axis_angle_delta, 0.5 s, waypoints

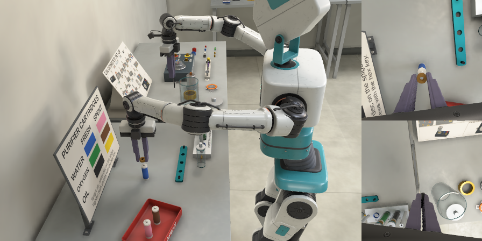R 570 -239 254, 0 0 -100, -12 -99 0, 4. L 583 223 116, 0 0 -100, -99 -13 0, 23. Base. Camera 136 1225 995, 22 -80 -55, -97 -23 -6

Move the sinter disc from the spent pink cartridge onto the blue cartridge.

right position: -0.1 0.0 0.0; gripper: 0.0
left position: -0.1 -0.4 -2.7; rotation: 0.21 0.90 -0.39 0.3; gripper: 1.5
base: 0.0 0.0 0.0
